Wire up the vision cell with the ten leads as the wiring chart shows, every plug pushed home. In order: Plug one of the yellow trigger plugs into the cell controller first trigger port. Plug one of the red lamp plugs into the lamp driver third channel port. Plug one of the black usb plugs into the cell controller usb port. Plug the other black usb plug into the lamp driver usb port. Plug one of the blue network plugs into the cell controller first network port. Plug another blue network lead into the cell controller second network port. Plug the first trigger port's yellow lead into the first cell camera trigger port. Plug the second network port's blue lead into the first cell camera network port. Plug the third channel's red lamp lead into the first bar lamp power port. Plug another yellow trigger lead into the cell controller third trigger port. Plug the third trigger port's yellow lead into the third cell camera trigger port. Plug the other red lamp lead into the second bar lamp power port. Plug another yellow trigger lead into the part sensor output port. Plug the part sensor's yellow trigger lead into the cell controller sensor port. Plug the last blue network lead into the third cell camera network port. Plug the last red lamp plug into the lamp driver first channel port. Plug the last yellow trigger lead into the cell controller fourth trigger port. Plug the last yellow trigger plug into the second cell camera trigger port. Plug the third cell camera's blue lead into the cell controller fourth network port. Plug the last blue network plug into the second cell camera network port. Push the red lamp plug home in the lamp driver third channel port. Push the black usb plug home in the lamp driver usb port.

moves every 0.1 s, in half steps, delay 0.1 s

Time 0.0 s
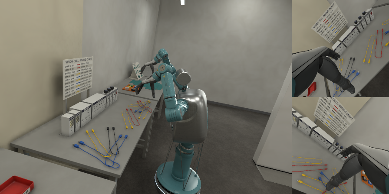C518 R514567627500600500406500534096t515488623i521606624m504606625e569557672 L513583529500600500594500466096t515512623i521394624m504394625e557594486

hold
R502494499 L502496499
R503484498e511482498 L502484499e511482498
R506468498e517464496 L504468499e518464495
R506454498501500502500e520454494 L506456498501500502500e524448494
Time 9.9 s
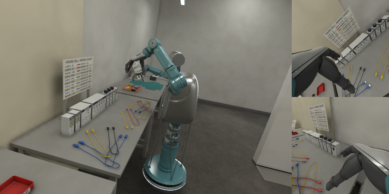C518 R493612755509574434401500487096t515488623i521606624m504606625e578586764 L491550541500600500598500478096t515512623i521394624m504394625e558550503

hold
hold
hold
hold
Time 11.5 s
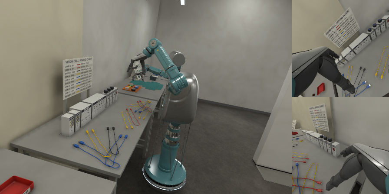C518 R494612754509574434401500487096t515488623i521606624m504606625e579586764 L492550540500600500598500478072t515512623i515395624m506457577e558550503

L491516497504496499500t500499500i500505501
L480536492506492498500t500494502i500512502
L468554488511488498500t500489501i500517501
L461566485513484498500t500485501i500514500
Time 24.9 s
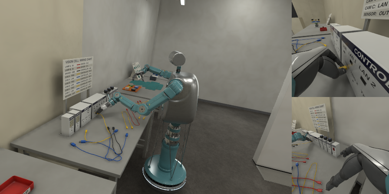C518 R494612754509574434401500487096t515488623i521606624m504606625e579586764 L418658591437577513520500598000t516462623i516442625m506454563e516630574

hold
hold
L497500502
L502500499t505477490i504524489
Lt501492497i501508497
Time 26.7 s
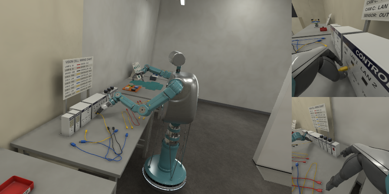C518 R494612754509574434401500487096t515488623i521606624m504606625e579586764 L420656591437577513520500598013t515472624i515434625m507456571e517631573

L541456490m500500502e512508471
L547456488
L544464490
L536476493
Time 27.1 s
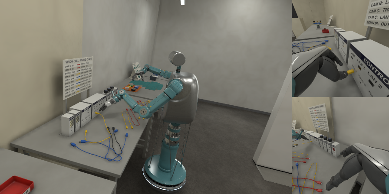C518 R494612754509574434401500487096t515488623i521606624m504606625e579586764 L428647589437577513520500598012t515472624i515434625m507457573e520634568

L521488496
hold
hold
L500500500
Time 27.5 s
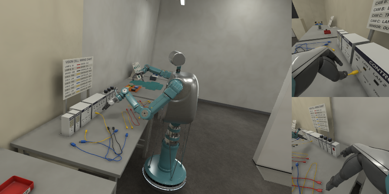C518 R494612754509574434401500487096t515488623i521606624m504606625e579586764 L433644588437577513520500598012t515472624i515434625m507457574e522635566

L500500500
B495500500
B484501500
B472501500
B468501500
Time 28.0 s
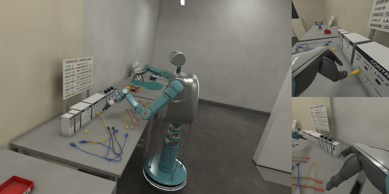C518 R496612754509574434401501487096t515488623i521606624m504606625e581586763 L435645587438577513520500598012t515472624i515434625m507457574e525635565

B476501500
hold
hold
hold
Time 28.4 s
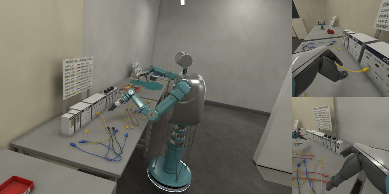C518 R508611751509574434401500487096t515488623i521606624m504606625e591586760 L446644585437577513520500598012t515472624i515434625m507457574e535635562

hold
hold
hold
hold
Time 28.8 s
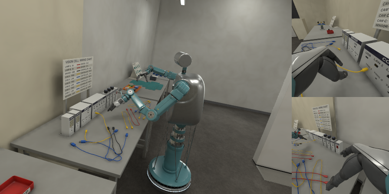C518 R507612751509574434401500487096t515488623i521606624m504606625e591586760 L445644585437577513520500598012t515472624i515434625m507457574e534635562

hold
L512500514500508500500
L521502529500516500500
L530504542501522502500
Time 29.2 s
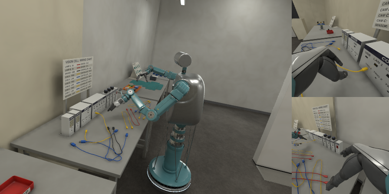C518 R506612751509574434401500487096t515488623i521606624m504606625e591586760 L446644586438577515522500597012t515472624i515434625m507457574e535635562

L540504553501528502500
L546506563500534500500
L551506570500536500500e524514486
L551506574501538502500e522512486
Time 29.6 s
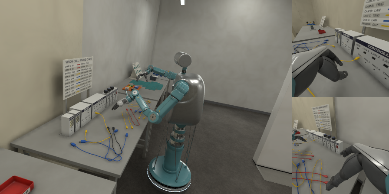C518 R506612751509574434401500487096t515488623i521606624m504606625e591586760 L454645597441576527541500591012t515472624i515434625m507457574e540639561

L551506574501538502500e522512490
L550506572501538502500e520510494
L550506572503538501500e517508493
L552504571503540501500e514506496
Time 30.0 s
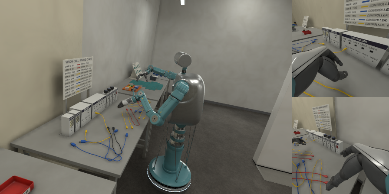C518 R506612751509574434401500487096t515488623i521606624m504606625e591586760 L465646614450576542565500576012t515472624i515434625m507457574e545641559

L551506574501540502500e512506497
L548512574501538502500e507504500
L543518572502538499500e506502501
L531524561502534499500e504502499
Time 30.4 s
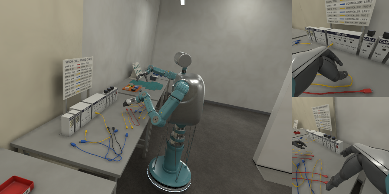C518 R506612751509574434401500487096t515488623i521606624m504606625e591586760 L477648630463575555584501555012t515472624i515434625m507457574e547643559

L517530548503526501500e502500499
L508532533500514500500
L500528519500506500500
L498516508
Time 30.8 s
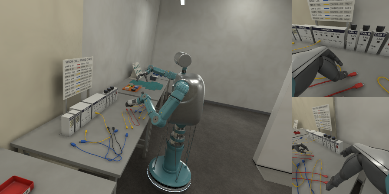C518 R506612751509574434401500487096t515488623i521606624m504606625e591586760 L482654641474575561592500538012t515472624i515434625m507457574e548643559

L498506501
hold
hold
hold
L497504509500502500500
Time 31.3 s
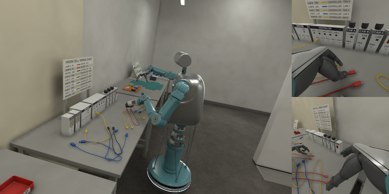C518 R506612751509574434401500487096t515488623i521606624m504606625e591586760 L481656642475574562593500537012t515472624i515434625m507457574e548643559

L492508520500504500500
L486510530500506500500
L486514533500506500500
L489522531500506500500
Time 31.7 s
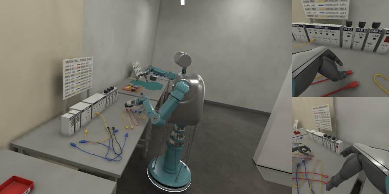C518 R506612751509574434401500487096t515488623i521606624m504606625e591586760 L479658647477574563594500534012t515472624i515434625m507457574e547643562

L492530524
L494530513500502500500
L497528507
L499522503
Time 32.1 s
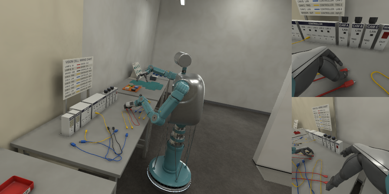C518 R506612751509574434401500487096t515488623i521606624m504606625e591586760 L478664651479574563595500532012t515472624i515434625m507457574e547643566

L501514502
L500508500
hold
hold
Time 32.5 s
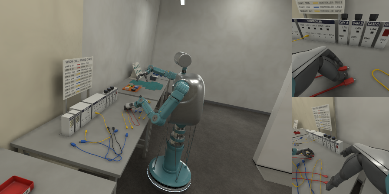C518 R506612751509574434401500487096t515488623i521606624m504606625e591586760 L478666652479574563595500532012t515472624i515434625m507457574e548644566

Lt500495499i501506499m500500499
Lt501489498i502511497m500500497
Lt501485496i502515495
Lt501486496i502514496m500500497
Lt501487496i502512496m500500497
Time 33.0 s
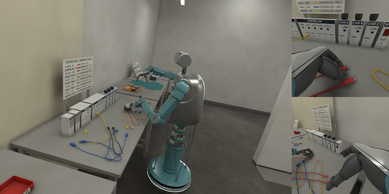C518 R506612751509574434401500487096t515488623i521606624m504606625e591586760 L478666652479574563595500532000t516465622i516442623m507457571e548644566

Lt501486495i502513495m500500497
Lt501484494i502515494m500500497
Lt502483494i503516494m500500497
L500498500t502483494i503517494m500500497
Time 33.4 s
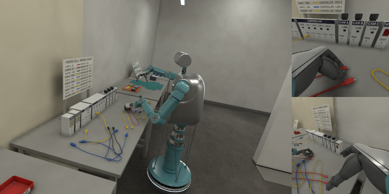C518 R506612751509574434401500487096t515488623i521606624m504606625e591586760 L478666652479574563595500532000t516464622i516443623m507457568e548644566

L500494500t502482494i503518493m500500497
L500488500t502480493i503520492m500500497e492496496
L500480500t502479492i504521491m500499498e488494496
L500472500t502478491i504522490
